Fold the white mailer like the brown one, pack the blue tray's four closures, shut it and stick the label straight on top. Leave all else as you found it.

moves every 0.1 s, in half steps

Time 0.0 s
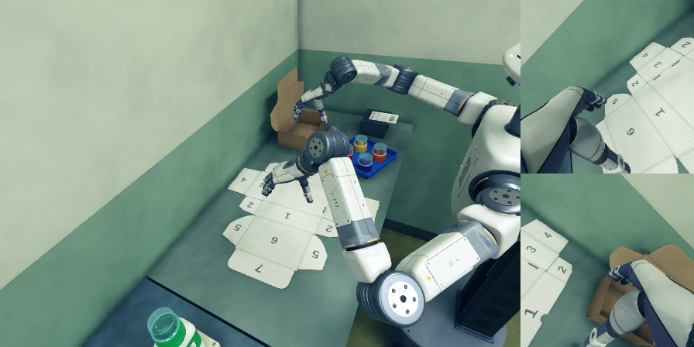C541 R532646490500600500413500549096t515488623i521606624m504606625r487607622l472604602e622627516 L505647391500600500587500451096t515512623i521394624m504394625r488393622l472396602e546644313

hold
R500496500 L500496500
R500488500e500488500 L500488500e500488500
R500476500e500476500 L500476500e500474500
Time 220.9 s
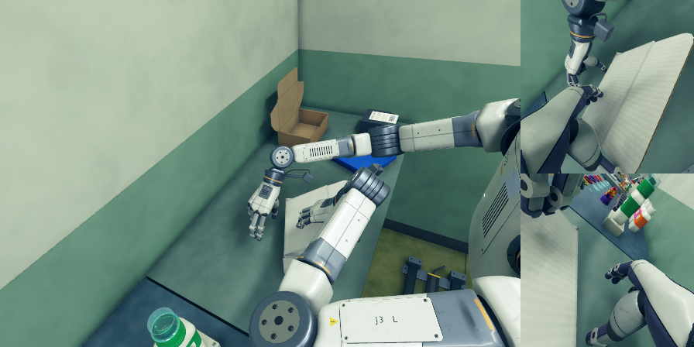C541 R485683394489599491447486416090t515494624i524600625m506599625r490541566l479540560e581635428 L529662368512599493578486439096t516525615i521381616m504380617r488380613l472384593e497617286

hold
Le497494498
R501500498500496500500 L503494492
R504500498500492500500 L512486484t500501500
R507500497500486500500 L528468482500498500500
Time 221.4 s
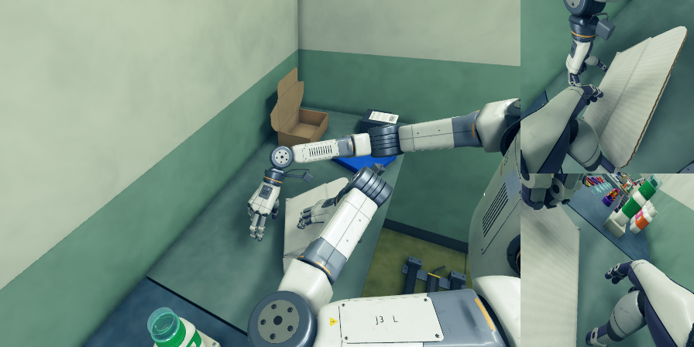C541 R485683394489599490450486415090t515494624i524600625m506599625r490541566l479540560e580634427 L530660367512599493578486439096t516525615i521381616m504380617r488380613l472384593e496616286

R510500495500480500500 L539456487498494499500t499500500
R510500495500476500500 L547466504495484492500e503482554
R510500495500476500500 L547488523493472488500e508472576
R509500496500476500500 L540502542492464490500e509460586
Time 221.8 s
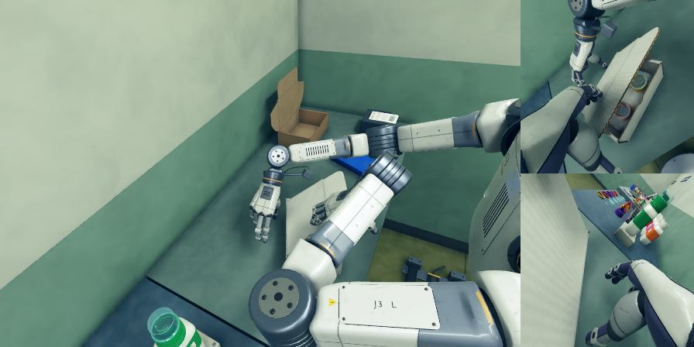C541 R488683392491599489464486408090t515494624i524600625m506599625r490541566l479540560e578633425 L540654367517598493584482448096t515525615i521381616m504380617r488380613l472384593e497612296

R510500495500476500500 L528506556496464495500e517450592
R512500493500476500500 L516508567501466503500e521448587
R514500493500478500500 L505510570502470508500e525448580
R516500494500480500500 L502522556502478508500e527472565
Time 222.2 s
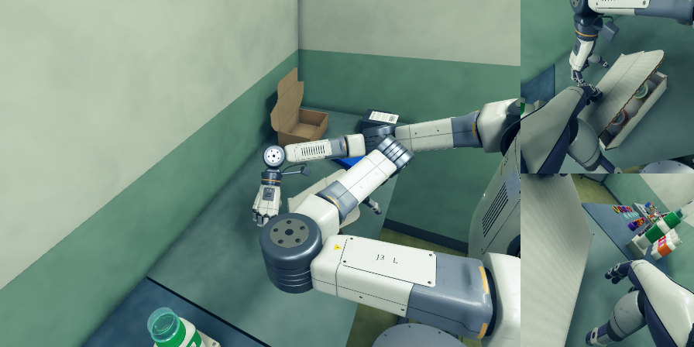C541 R490683391493599487480486403090t515494624i524600625m506599625r490541566l479540560e575632423 L543656380518598496594482471096t515525615i521381616m504380617r488380613l472384593e501601314

R518500497500484500500 L504532538503486507500i501501500
R517500496 L505532518502494504500
R513500499 L504524505i501502501
R507500500 L503512499
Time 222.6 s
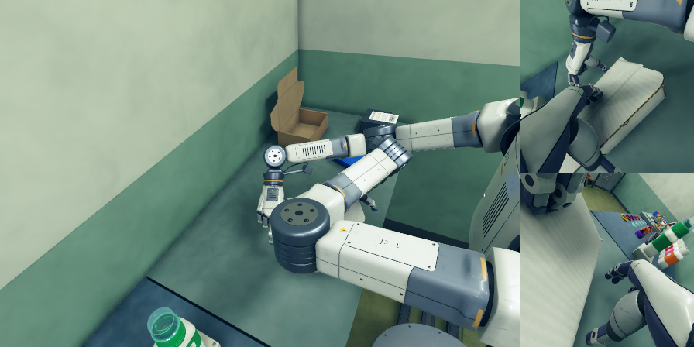C541 R494683390494599487487486402090t515494624i524600625m506599625r490541566l479540560e576632424 L544661385514599499596486477096t515525615i521381616m504380617r488380613l472384593e505602320

L500506500500502500500
hold
hold
R508502498500496500500 Li500501501
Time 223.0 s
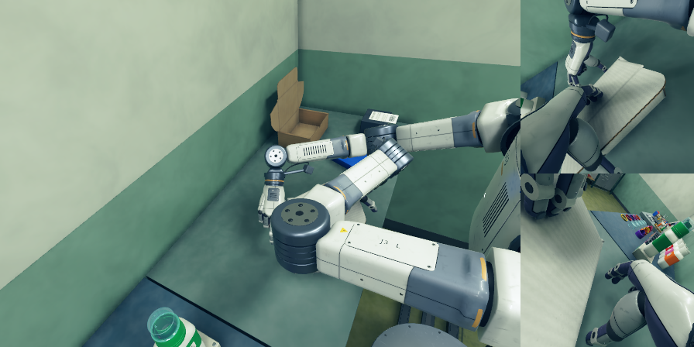C541 R494683390494599487487486402090t515494624i524600625m506599625r490541566l479540560e576633424 L544662385513599499596487477096t515525615i521381616m504380617r488380613l472384593e505603320

R518500497500492500500 Lm500501500
R527500498500490500500
R532500499500490500500e517504518 L501502498
R525500497500492500500e514500516 L506506502500496500500
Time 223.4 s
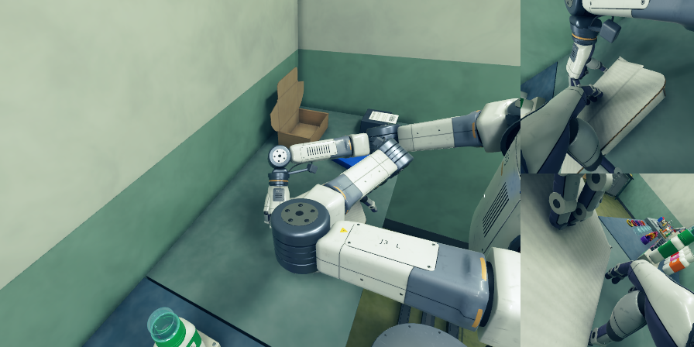C541 R499683390494599487494487401090t515494624i524600625m506599625r490541566l479540560e580634427 L544662385513599499596487477096t515525615i521381616m504381617r488380613l472384593e505603320

R514500497498494499500 L512510503500494500500
R506500499 L510512506499494497500
L503510507498494496500
L499510509499494494500m501501501
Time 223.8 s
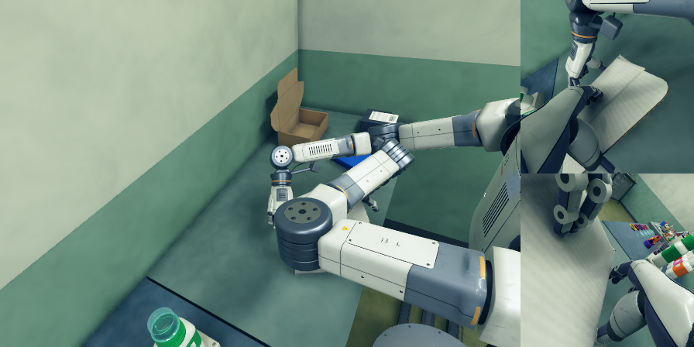C541 R501683389495599486496486401090t515494624i524599625m506599625r490541566l479540560e580634428 L546664386514599499597486481096t515525615i521381616m504381617r488380613l472384593e506604323

L496510510
L495510508500498496500i500501500
L496510507499496494500
L494510506500496493500
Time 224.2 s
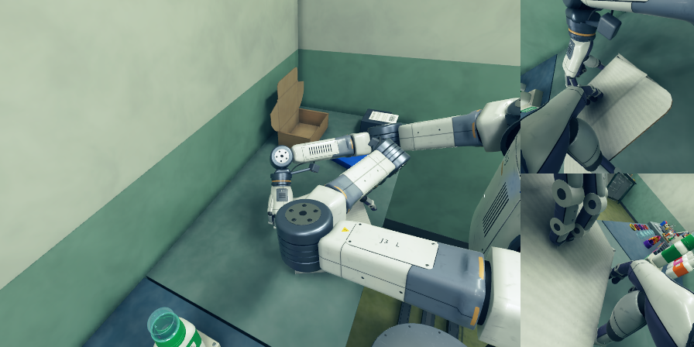C541 R501683389495599486496486401090t515494624i524599625m506599625r490541566l479540560e580634428 L545665388516599500597484484096t515525615i521382617m504381617r488380613l472384593e507606323

Ri500499500 L492510505500498493500
L493508503i500499499
hold
hold
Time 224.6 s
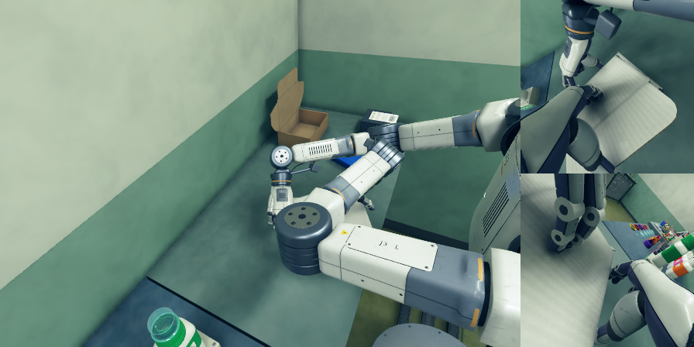C541 R501683389495599486496486401089t515494624i523598625m506599625r490541566l479540560e580634428 L544666389518598500597482486096t515525615i521382616m504381617r488380613l472384593e507607322

Ri501501500 Li500499500
hold
R502498504 L500502504
R506496506500498500500 L498502511500498500500m500500501
L499510513502498508500
R503498502 L501520510503500518500e516516520
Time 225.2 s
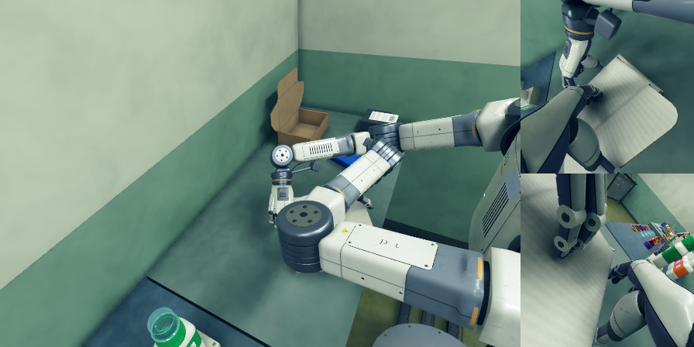C541 R502683390495599486497486401090t515494624i524599625m506599625r490541566l479540560e581634428 L544667390516599500598484487096t515525615i521381616m504380618r488380613l472384593e508607324

R502500501 L501524506502500527500m500501500e520532520
L499524502504500531500m500501500e525538521
L494522501506500532500e523534517
L490518501504500531500e521538511
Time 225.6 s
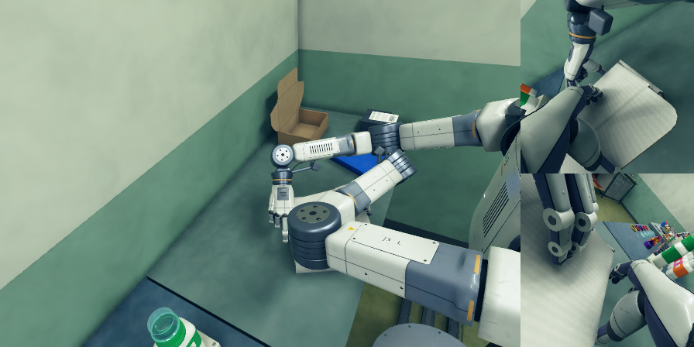C541 R502683390495599486497486401090t515494624i523599625m506599625r490541566l479540560e581634429 L544672391495600503599505486096t516525615i521381616m504381618r488380613l472384593e513614328

Ri501500500 L484514499503500528500e517538504
L479512499504500524500t498500500e511532498
Rt503499501 L473508497503498518500t497499500e502516494
Rt505499501 L466506497501498513500t495499501e494504491
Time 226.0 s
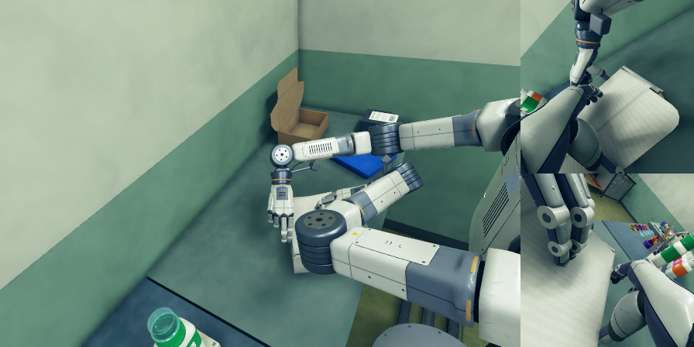C541 R501682390495599486496486401090t510494624i520600625m506599625r490541566l479540560e580633428 L542674391480598505597521486096t519527615i521381616m504381618r488380613l472384593e516620329

Rt507500501 L461504499501498510500e488502485
Rt511502501i504499500 L456504498t493498501e485506479
Rt511504502i505497501m500498500 L452506498t491497501e484508473
Rt508509503i504494502m500495500r500500497l500500498 L456508498501500503500t492497501e486508474
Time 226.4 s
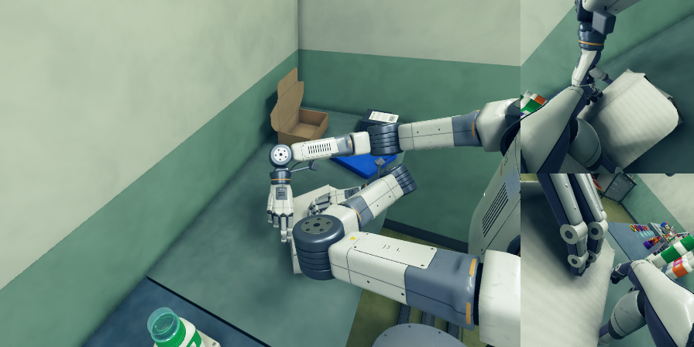C541 R501682390496599486497486401090t512494624i521600625m506599625r490541566l479540560e580633428 L535675391476597505596525487096t515526615i521381616m504381618r488380613l472384593e514622327

Rt503512502i502493501m500494500 L475504498e491506485
Rt502507501i502495501m500497500r500500497l500500497 Lt497498501m500500499
Rt502501500i502497500m500501500r500500497 Lt498498501
Rt501497499i502500500r500500497l500500498 L496500500
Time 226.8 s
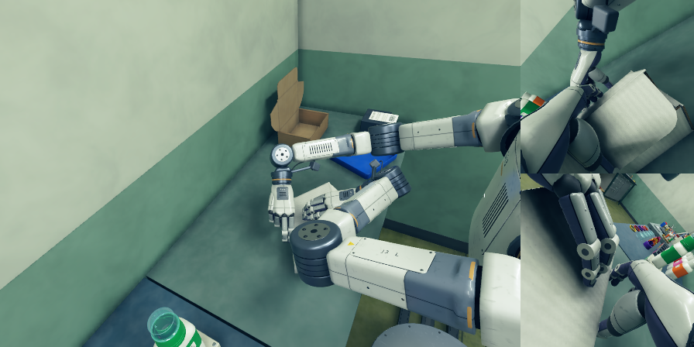C541 R501682390495599486497486401077t514504626i522597626m506594625r490540562l479540556e581634428 L533675391475597506596525486096t512525615i521381616m504381617r488380613l472384593e513622325

Rt501495499i502500500m500503500l500500498 L496498500501500503500t501499500i500506504m500505504r500505504l500506505
Rt501495499i502501500r500501499l500501499 L500492500502500511500t502500500i500512508m500511507r500511507l500511509e503482514
Rt501495499m500502500r500501500 L503486502503500521500t502500500i500512507m500511507r500512507l500511508e509448539
Rr500500502l500500501 L506484502503500525500t501493504i500501500m500499499r500504502l500501501e515420555
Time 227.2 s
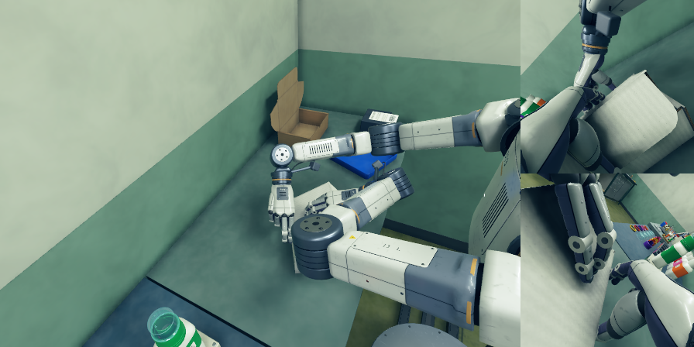C541 R501682390495599486497486401084t514499625i522598625m506597625r490541561l479540555e581634429 L533674391468595507594532487096t514525615i521389622m504389623r488389619l472394601e514618329

Rl500499502 L503484502501500524500t500491504i500496497e523416557
Rr500500502 L494488501502500515500t501491504i500500499m500499498r500501501l500501500e514452530
Rm500501500 L487494499t501491503m500503501l500503502e497488501
Rt501498500i501500500r500500501l501500501 L485498498499498497500t501493502i500505502
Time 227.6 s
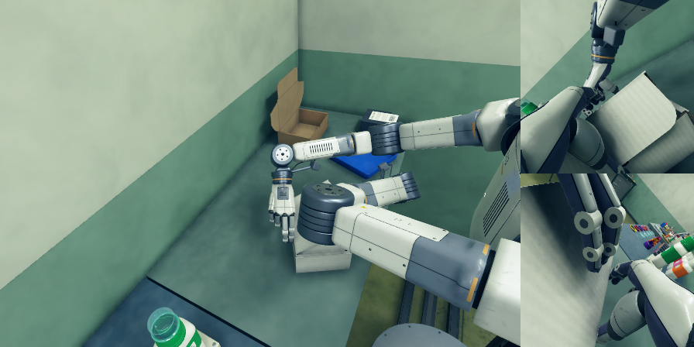C541 R502682390495599486497486401086t514497625i523598625m506598625r490541563l478539557e581634428 L532671392457590509589543487096t515517619i521390621m504388621r488391621l472394601e517607335

Rr500500501 Lt500494502i500503501
L496500500t499494502i500503501m500501501
R500500500r500500501l500500501 L502500501t499494502i500503501m500502501r500501500
R500500500 Lt500493502i500503502m500503501l500501501
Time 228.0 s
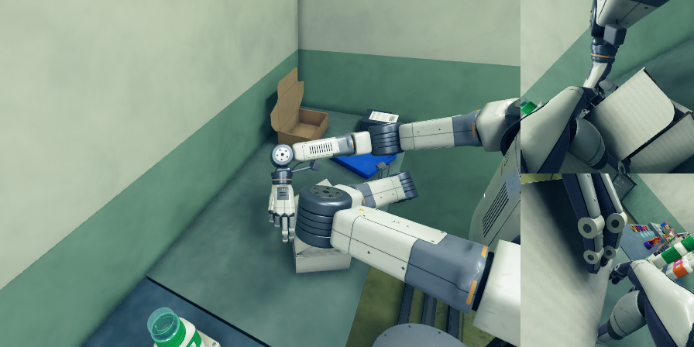C541 R502682390495599486497486401088t513495624i523598625m506598625r490541564l479539558e581634428 L532671391459591508590542488096t515511622i521394622m504390622r488392621l472395602e516608335

Lt500493502i500504502m500503501r500502501
Lt500492502i500504502m500503501l500502501
Lt500491502i500505501m500503501r500502500
Lt500487503i500507502m500506502r500505500l500502501
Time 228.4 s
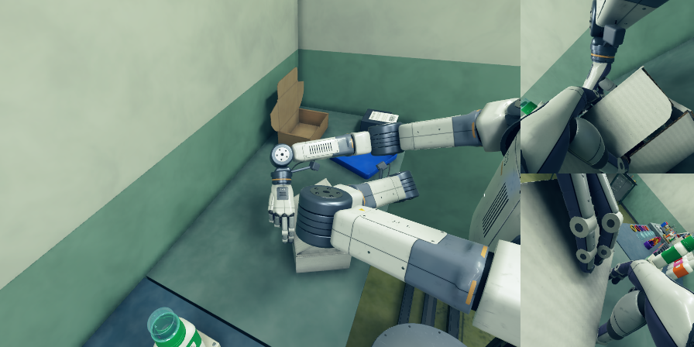C541 R502682390495599486497486401088t513495624i523598625m506598625r490541564l479539558e581633428 L532671392459591508590542488096t515506623i521397624m504393623r488394622l472399604e517608335

Lt501487503i500508503m500505502
L493500500498500499500t501486504i500511504m500506502r500505500l500501501
R503504499499500502500 L488502500496500495500t501488503i500513503m500505501e492504490
R503504499 L488506500495500492500t501488502i500514503m500505501e489514484
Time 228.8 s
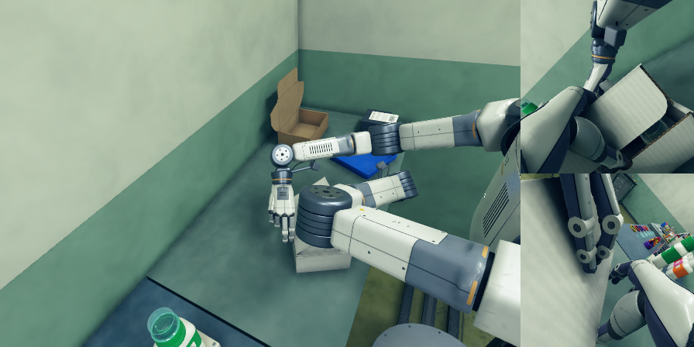C541 R502682390495599486497486401088t513495624i523598625m506598625r490541564l479539558e581634428 L531671391459591507590542487085t515499626i521399626m504399626r488400622l472401605e516608334

L494510498496500491500t501483502i500518502m500509500r499505500l500504502e490522482
R503504499 L500512500497500486500t501483501i499519502e490526479
Ri501501500 L502516501495500475500t501484501i499520502m500509500r500504500e483534468
L500518500493500470500t500486500i499518501m500507500r500502500e479542458
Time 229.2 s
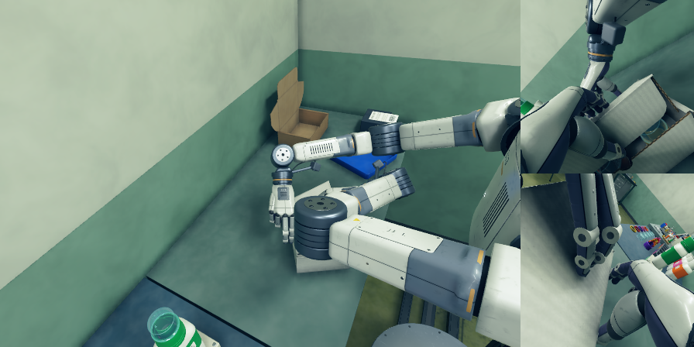C541 R502682390495599485497485401088t513495624i523598625m506598625r490541564l479539558e581634429 L531672392466594506593535487067t516489627i521408627m504407626r487405622l472405607e514613331

L497514498494500468500t499494499i500511500m500502500r500503500l500502501e482544458
L497512498496500476500t498501499i500506500m500499500e488534466
L497514498498500485500t498507499i500502500m500497501
Lt498509499i500499500m500497501
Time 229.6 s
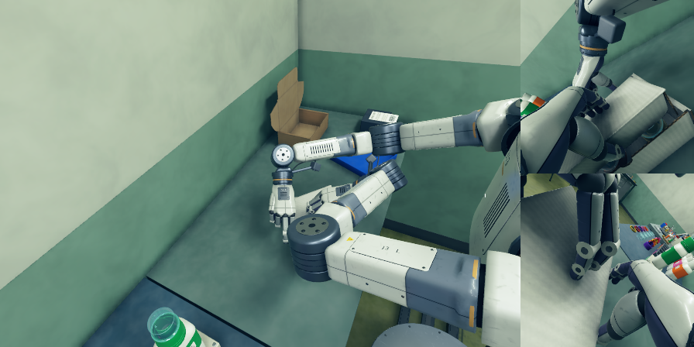C541 R502682390495599486497485401088t513495624i523599625m506598625r490541564l479539558e581634429 L531672392479598504597522487068t515491627i521409626m504407625r487408622l472407608e512618325

L499516497t500506499m500498500
hold
Li500501500
Lt499495501m500501500
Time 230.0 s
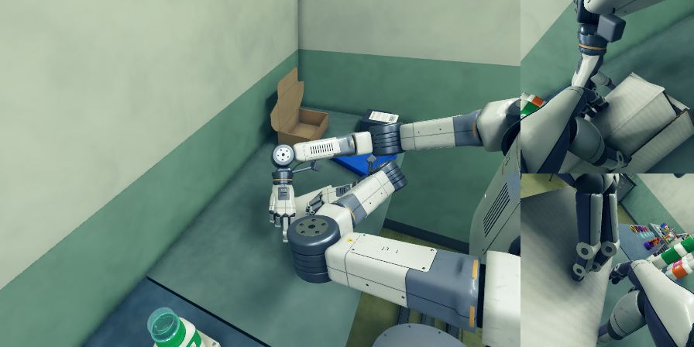C541 R502682390495599486497485401088t513495624i523599625m506598625r490541564l479539558e581634429 L532673392480598504597521486082t516501625i521405626m504403625r487408622l472407608e512618325

hold
L498512499498500499500t498495501
L501512498497498508500m500501500e513522506
L506512502499496516500e518508521
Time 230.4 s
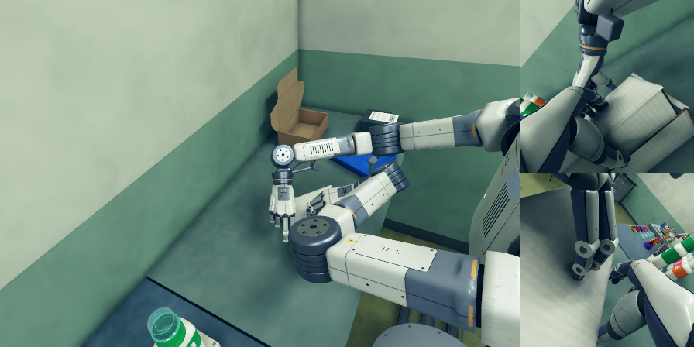C541 R502682390495599486497485401088t513495624i523599625m506598625r490541564l479539558e581634429 L532673392475597504596525487083t515501625i521404625m504403625r487408622l472407608e513620326

L511510502502496523500e522462547
R497498501502498501500 L509508501503496525500e524432558
R487492499502496501500 L507504500500496522500i500505501e529438554
R479482510497498501500 L504502500500498514500t501496500m500502500r500501500e526456541
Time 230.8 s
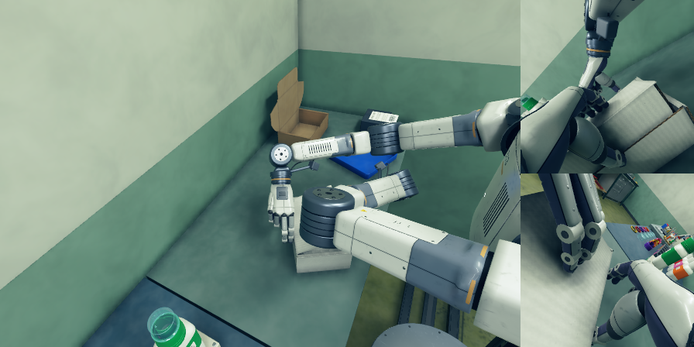C541 R500681390495599486499486401088t514495625i524599625m506598625r490541564l479539558e580633428 L534674392459591505591541490079t513499626i521406626m504404625r487408622l472407608e518610336

R477470535492504502500t501499500m500501500r500500502l500500501 L500502500500498507500t501496500i500502500
R484464566489512502500 Lt502496500l500501500
R493462588488520504500 L497504501t501496500i500502500m500502500r500502500
R508466600486524503500 Li500504500l500502501
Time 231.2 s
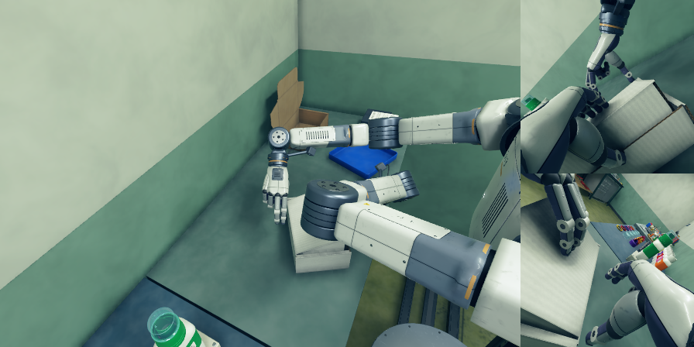C541 R498674404491597479489478403090t515494624i524599625m506599625r491541566l479539559e580630431 L533674392458591505590543491077t514497625i521406625m504406625r487410622l472408608e520607338

R521472601485524502500 Lm500502500r500502500
R531480603483524504500 Lt501496500i500505500r500502500
R541488600483524504500e560500543 Lm500502500l500502501
R552496593485526502500 Lt501497500r500502500
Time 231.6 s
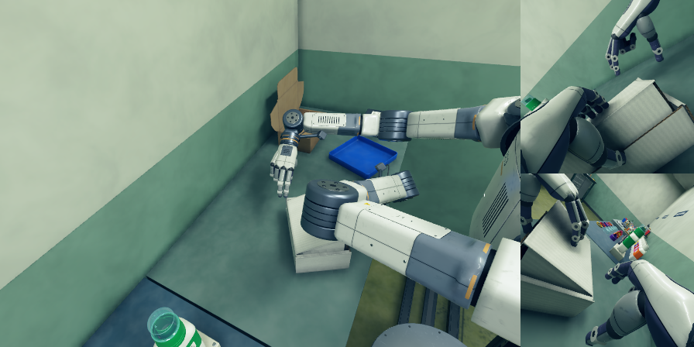C541 R505669425484594469473466410090t515494624i524599625m506599625r490541566l479539559e591630439 L533674392458590505590543491076t514498625i521407625m504407625r487411621l472410609e520607338

R569506577483528504500 Lt501498500i500503500
R584520558483526504500 Lt501499500i500502500
R595530537483524504500 Lt501500500m500501500r500501500
R598536522483524504500
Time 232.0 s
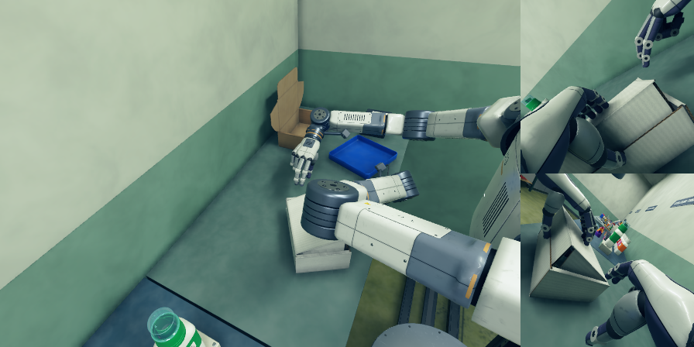C541 R523674435475589462458455421090t515494624i524599625m506599625r490541566l479539559e613636446 L533674392458590505590543491077t514498625i521407625m504407625r487412621l472411609e520607338

R599540516485524502500e628520511 Lt501500500
R588536507486520503500e611508504 Lt501500500i500502501
R568530494489514502500 Lt501501500
R542524482493510500500
